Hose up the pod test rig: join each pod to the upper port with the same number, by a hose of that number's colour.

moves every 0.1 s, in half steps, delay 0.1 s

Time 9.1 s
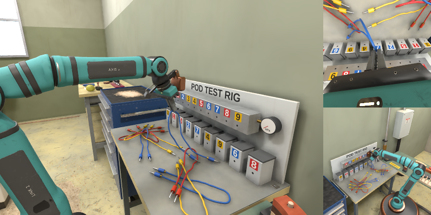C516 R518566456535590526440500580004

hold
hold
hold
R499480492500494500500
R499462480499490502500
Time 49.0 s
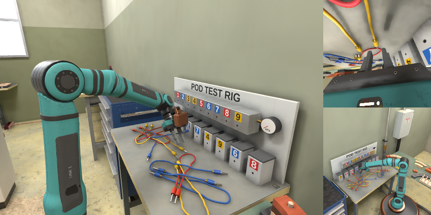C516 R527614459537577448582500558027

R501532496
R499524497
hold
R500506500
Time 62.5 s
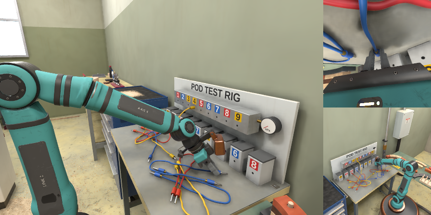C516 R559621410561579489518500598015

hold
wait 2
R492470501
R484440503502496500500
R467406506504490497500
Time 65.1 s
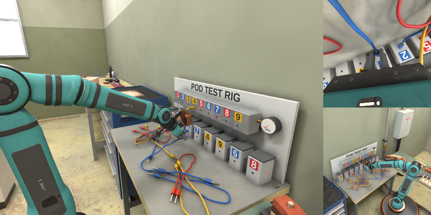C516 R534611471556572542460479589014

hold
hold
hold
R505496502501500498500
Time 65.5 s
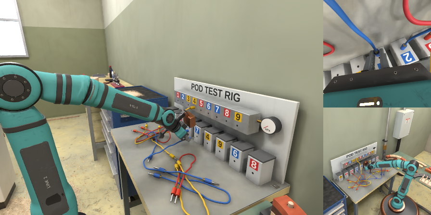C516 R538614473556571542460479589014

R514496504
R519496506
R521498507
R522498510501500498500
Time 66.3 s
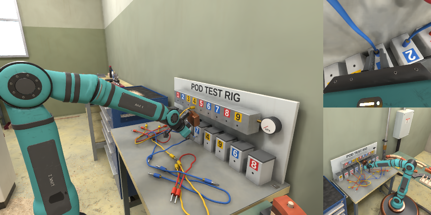C516 R544613476557570542459479589015

R532498517502502495500
R532498517
R536498518
R536498518
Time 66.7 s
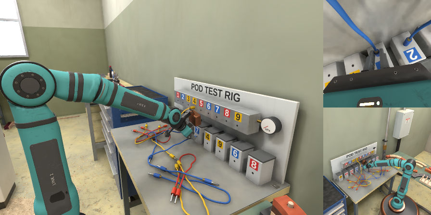C516 R546613477557571542460480589015

hold
R525500513
R520500509
R511498505504500495500
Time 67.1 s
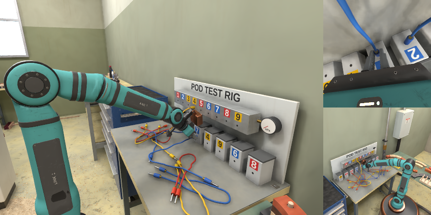C516 R548613478557571542460480589015

R504498502503500499500
R496496498502500501500
R493496497499500502500
hold
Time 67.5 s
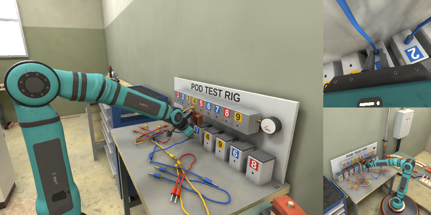C516 R548613478557571542460479589015

hold
hold
hold
R498496499500500500500 B500500500
hold
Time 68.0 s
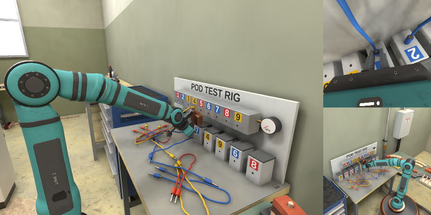C516 R548613478556571542460480589015

hold
hold
R498498499
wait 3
R498498499500500500513
hold
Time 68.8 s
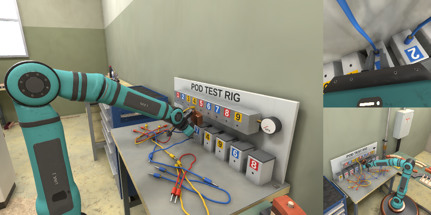C516 R548613478556571542460480589018

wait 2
R498494499
R491470491
R481440485
R475406478500498500500
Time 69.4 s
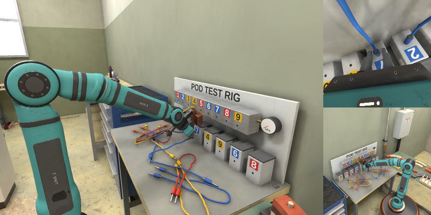C516 R548612478556571542460480589028

R471382476499496502500
R473368481496490500500
R473362488493486501500
R470362499491482500500
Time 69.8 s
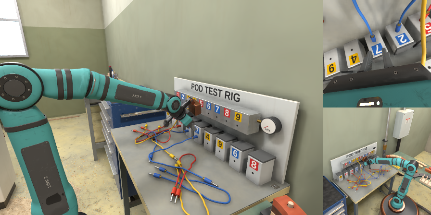C516 R544595474555572542458480589028

R466362510488480501500
R457370529488478501500
R447382548487476499500
R437410574487476499500
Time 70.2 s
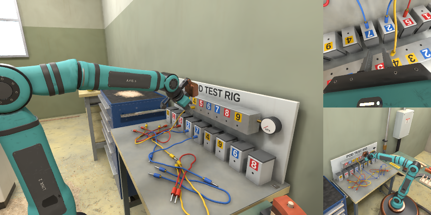C516 R539573475550575543449485585028

R428440592487476498500
R425478606488476499500
R426510612488476499500
R428538612487478500500
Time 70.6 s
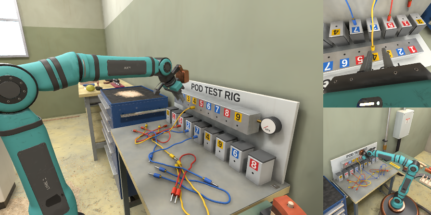C516 R529561487546578544439492579028

R432556610489478498500
R437572605490480499500
R441584599493482499500
R445592593494488500500
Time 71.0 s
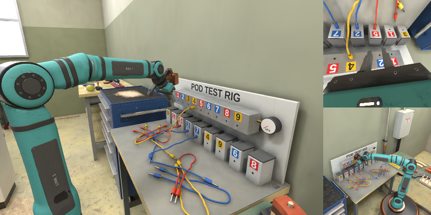C516 R516569508540581543428498570028

R450598587
R453604582
R457606575
R463602564
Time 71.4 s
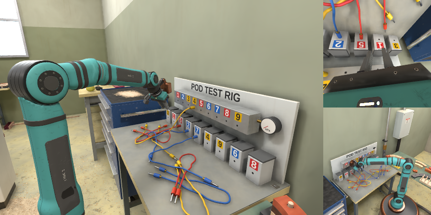C516 R509583521538582543425501566028

R470592550
R481564533
R489532515
hold
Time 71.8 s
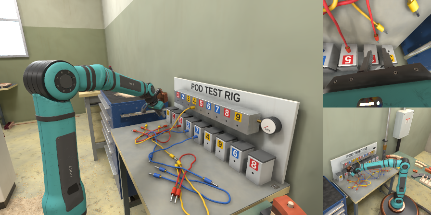C516 R503601533538582543425501566028

hold
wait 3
R500498497
R502498496
hold
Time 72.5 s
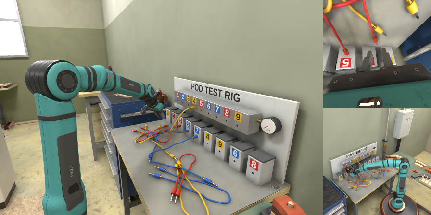C516 R502603533538582543425500566028

hold
hold
R515520514502500499500
R529544527503500497500
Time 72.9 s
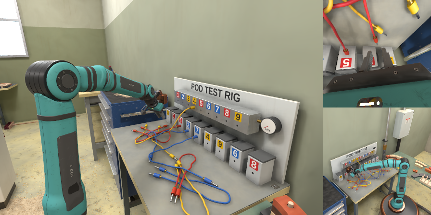C516 R502603533538582543425500566028

R533566532505500496500
R527570524
R513562512505500496500
R507550505
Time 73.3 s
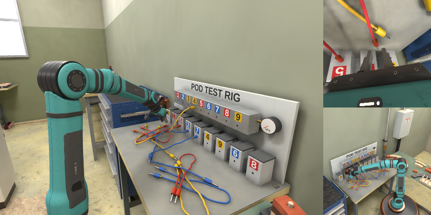C516 R507613538539580545425500566028

R503540500
R502528499
R500516497502500499500
R499506498
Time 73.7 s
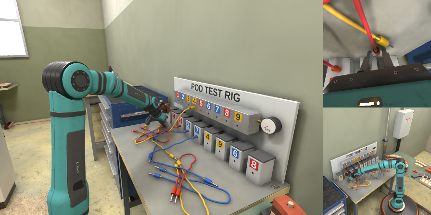C516 R508620539540579546425500566028

hold
R499498498500500500473
hold
hold
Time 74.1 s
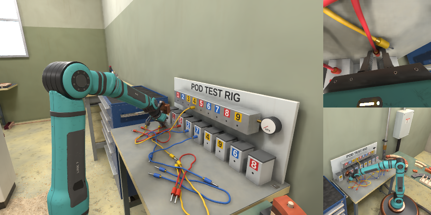C516 R508621539540579546425500566016

hold
hold
hold
R496468493
R491436487500502500500
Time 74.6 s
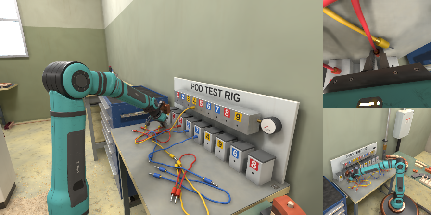C516 R508621539540579546425500566014

R482400473502508499500
R474382459503512497500
R471376443504516496500
R473376427504518496500
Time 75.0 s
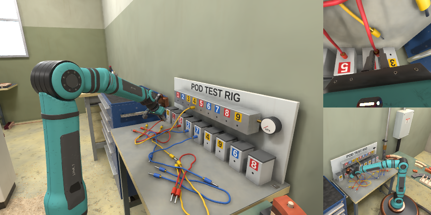C516 R505606534543578545428500569014

R481380415503518497500
R489386405503518497500
R500394397503518497500
R510404389503518497500
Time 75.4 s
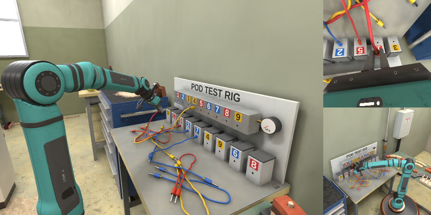C516 R502586521549577542435500576014

R522416380503518497500
R530428376504518495500
R540442370504518495500
R551456370502518494500
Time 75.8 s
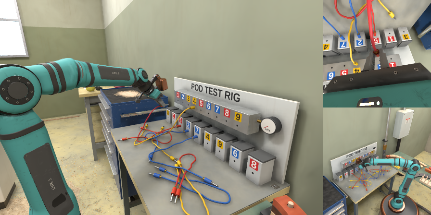C516 R506573501554575538443499582014

R565472372501518496500
R578486381500518496500
R596504399500518496500
R611520423501518494500
